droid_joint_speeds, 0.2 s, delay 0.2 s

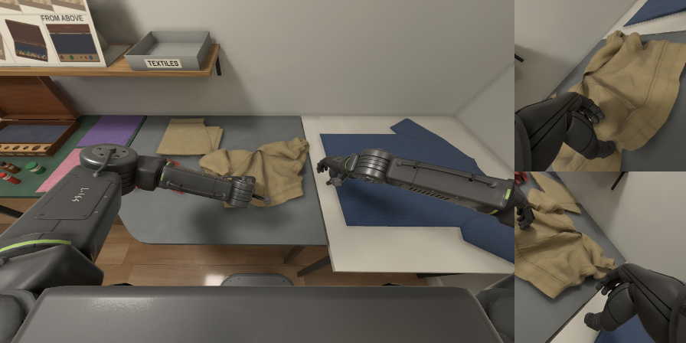R joints 71 71 -94 124 42 -48 53, 465 -238 132, 0 0 -100, 96 29 0, 40, tips 13 13 104, 18 66 105, 4 66 106, -10 66 102, -23 68 92. L joints 72 25 -112 111 23 -72 101, 448 24 43, 0 0 -100, -99 10 0, 38, tips 13 -14 104, 18 -64 105, 4 -65 105, -11 -65 102, -23 -66 92. Torso joints 715. Base. Head 0 54. Camera 127 -1 635, 58 0 -81, 0 -100 0

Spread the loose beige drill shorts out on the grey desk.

[0.00, 0.00, 0.00, 0.00, 0.00, 0.00, 0.00, 0.50, 0.000, 0.000, 0.000, 0.000, 0.000, 0.000, 0.000, 0.000, 0.000, 0.000, 0.000, 0.000, 0.000, 0.000, 0.000, 0.17, 0.32, 0.05, 0.33, 0.12, -0.03, -0.11, 0.53, 0.000, 0.000, 0.000, 0.000, 0.000, 0.000, 0.000, 0.000, 0.000, 0.000, 0.000, 0.000, 0.000, 0.000, 0.000, 0.000, 0.000, 0.000, 0.00, 0.00, 0.00]
